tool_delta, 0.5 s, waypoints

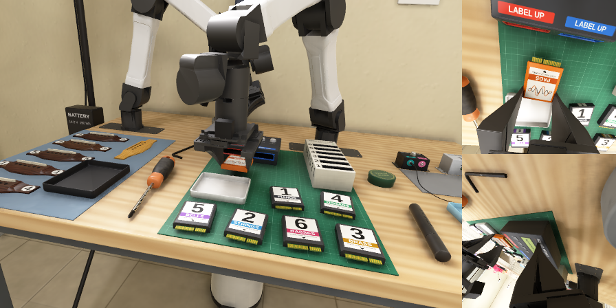R 21 195 720, 20 81 -56, 35 47 81, 0. L 22 213 517, 3 100 4, 96 -2 -27, 54. Camera 246, 2 35 94, 100 -6 0

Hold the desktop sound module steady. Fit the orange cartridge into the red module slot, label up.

R499500499499501500500 L523464508500502497495
